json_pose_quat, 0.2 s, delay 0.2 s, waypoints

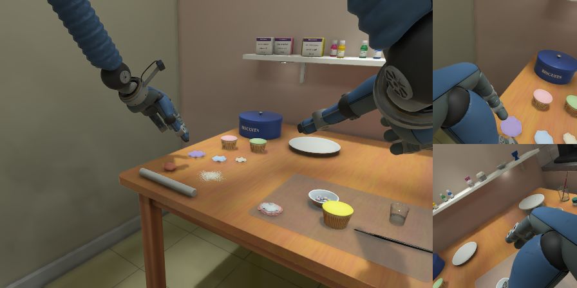R 681 -486 270, 48 69 -54, 80 -60 -6, 154, tips 26 -17 196, 37 167 199, 7 168 200, -22 168 194. L 841 100 105, 38 -45 -81, -72 -69 5, 25, tips 27 -38 198, 28 -108 200, 11 -70 119, -18 -64 107. Camera 88 -616 421, 75 57 -33, 61 -80 1
{"right": {"position": [0.681, -0.486, 0.270], "rotation": [0.237, -0.791, -0.382, -0.415], "gripper": 0.154, "thumb": [0.026, -0.017, 0.196], "index": [0.037, 0.167, 0.199], "middle": [0.007, 0.168, 0.200], "ring": [-0.022, 0.168, 0.194]}, "left": {"position": [0.841, 0.100, 0.105], "rotation": [0.142, 0.877, -0.365, 0.277], "gripper": 0.025, "thumb": [0.027, -0.038, 0.198], "index": [0.028, -0.108, 0.200], "middle": [0.011, -0.070, 0.119], "ring": [-0.018, -0.064, 0.107]}}

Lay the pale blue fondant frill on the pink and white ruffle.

{"right": {"position": [0.681, -0.485, 0.271], "rotation": [0.238, -0.790, -0.383, -0.416]}, "left": {"position": [0.855, 0.084, 0.096], "rotation": [0.131, 0.885, -0.354, 0.271], "gripper": 0.012, "thumb": [0.027, -0.046, 0.197], "index": [0.028, -0.102, 0.199], "middle": [0.011, -0.070, 0.117], "ring": [-0.018, -0.065, 0.104]}}
